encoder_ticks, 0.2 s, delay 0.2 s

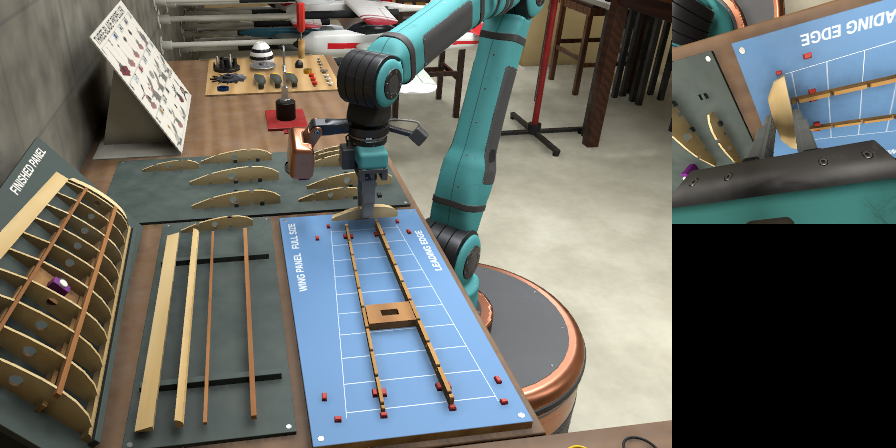R joints -42 -26 129 0 77 44, 303 219 34, 1 1 -100, 4 100 1, 25. Camera 536 1161 538, -16 -86 -49, -98 19 0
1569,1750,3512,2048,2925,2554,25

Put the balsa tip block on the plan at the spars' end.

1568,1757,3524,2045,2911,2556,1
